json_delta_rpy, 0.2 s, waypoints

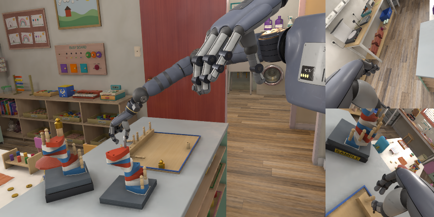R 612 -545 108, 0 0 -100, 96 -27 0, 20, tips 15 29 125, 24 64 126, 6 64 125, -10 40 66, -22 39 60. L 520 178 465, 0 0 -100, -100 0 0, 96, tips 15 12 123, 21 -106 124, 4 -106 125, -13 -107 122, -28 -104 102. Base. Camera 760 546 541, -30 -92 -26, -95 32 -5

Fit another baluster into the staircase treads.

{"right": {"position": {"x": 0.3, "y": -1.5, "z": -2.2}, "rotation": {"roll": -0.1, "pitch": -0.1, "yaw": 0.2}, "thumb": {"thumb_x": 0.2, "thumb_y": 0.0, "thumb_z": 0.0}, "index": {"index_x": 0.0, "index_y": -0.1, "index_z": 0.0}, "middle": {"middle_x": 0.0, "middle_y": 0.2, "middle_z": 0.1}, "ring": {"ring_x": 0.0, "ring_y": 0.0, "ring_z": 0.1}, "little": {"little_x": 0.2, "little_y": 0.0, "little_z": 0.1}}, "left": {"position": {"x": -1.2, "y": 1.3, "z": 0.6}}}
